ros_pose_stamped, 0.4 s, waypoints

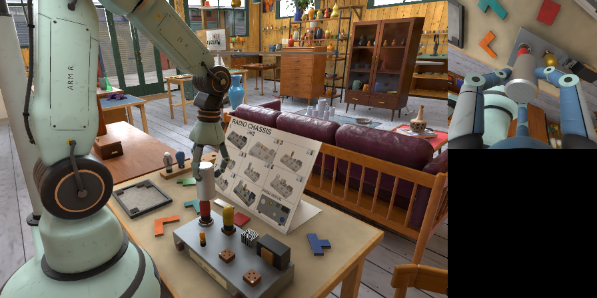R 305 20 224, -14 5 -99, -3 -100 -4, 46, tips 0 -29 146, 26 16 146, -29 17 146. Base. Camera -53 -546 565, 56 74 -38, 78 -62 -5
pose: {position: {x: 0.3053, y: 0.0201, z: 0.2240}, orientation: {x: -0.997, y: 0.014, z: 0.071, w: 0.022}}
gripper: {position: 0.0460}
thumb: {thumb_x: 0.0000, thumb_y: -0.0285, thumb_z: 0.1460}
index: {index_x: 0.0264, index_y: 0.0164, index_z: 0.1461}
middle: {middle_x: -0.0286, middle_y: 0.0171, middle_z: 0.1458}
base: {forward: 0.0000, left: 0.0000, turn_left: 0.000}

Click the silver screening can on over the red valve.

pose: {position: {x: 0.3028, y: 0.0272, z: 0.2227}, orientation: {x: -0.997, y: 0.005, z: 0.072, w: 0.024}}
gripper: {position: 0.0310}
thumb: {thumb_x: 0.0000, thumb_y: -0.0054, thumb_z: 0.1360}
index: {index_x: -0.0032, index_y: -0.0017, index_z: 0.1288}
middle: {middle_x: 0.0013, middle_y: -0.0019, middle_z: 0.1298}
base: {forward: 0.0001, left: 0.0002, turn_left: 0.000}
